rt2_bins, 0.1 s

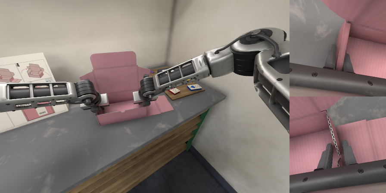R 558 -93 823, 55 3 -83, 5 -100 0, 24. L 557 128 824, 51 2 -86, 5 -100 0, 10. Base. Head -11 39. Camera 122 -17 1217, 76 -15 -63, -20 -98 0

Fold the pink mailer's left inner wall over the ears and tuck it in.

0 127 128 134 127 130 128 200 128 128 128 128 128 128 234 128 128 128 128 128
